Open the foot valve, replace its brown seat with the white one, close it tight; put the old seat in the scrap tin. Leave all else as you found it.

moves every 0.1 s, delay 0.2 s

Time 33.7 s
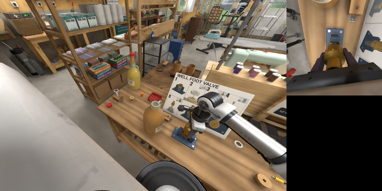C545 R564629309501600500509500600056e598575225

R501499500500444501500
R501499501500444500500
R501499501500444500500
R501499501500444500500e501509502
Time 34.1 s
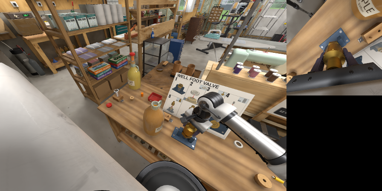C545 R564629309500600500433500574056e599578226

R501499501500444500500
R501499501500446500500
R501497501500458500500
R501496501500473500500
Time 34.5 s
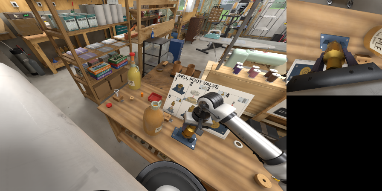C545 R564629309500600500400500503056e599582226

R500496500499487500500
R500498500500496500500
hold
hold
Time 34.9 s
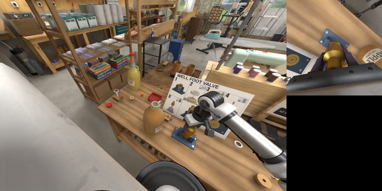C545 R564628309500600500402500478056e599582226

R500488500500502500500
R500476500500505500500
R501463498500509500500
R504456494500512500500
